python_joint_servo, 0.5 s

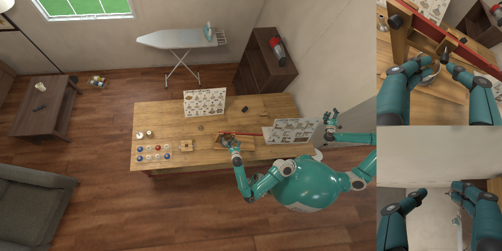R joints 142 49 -108 127 35 -96 -59, 532 -82 1269, 99 -15 1, 0 -2 -100, 43, tips 0 -31 146, 12 29 147, -12 29 147. L joints -47 33 88 123 -75 69 -83, 144 609 1092, 84 12 -52, 39 -82 43, 24, tips 0 21 145, 12 -21 146, -12 -20 147. Torso joints 470. Base. Camera -381 872 2351, 41 10 -91, 26 -96 1
right.servo_j([2.471, 0.863, -1.879, 2.217, 0.608, -1.676, -1.037])
right.gripper.move(0.043)
right.move_thumb(0.000, -0.031, 0.146)
right.move_index(0.012, 0.029, 0.147)
right.move_middle(-0.012, 0.029, 0.147)
left.servo_j([-0.812, 0.574, 1.534, 2.154, -1.302, 1.205, -1.453])
left.gripper.move(0.024)
left.move_thumb(0.000, 0.021, 0.145)
left.move_index(0.012, -0.021, 0.146)
left.move_middle(-0.012, -0.020, 0.147)
torso.move(0.470)
base.move(0.000, 0.000, 0.000)

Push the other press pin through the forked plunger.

right.servo_j([2.470, 0.861, -1.879, 2.215, 0.609, -1.675, -1.038])
left.servo_j([-0.798, 0.624, 1.500, 2.093, -1.325, 1.198, -1.465])
left.move_index(0.012, -0.020, 0.146)
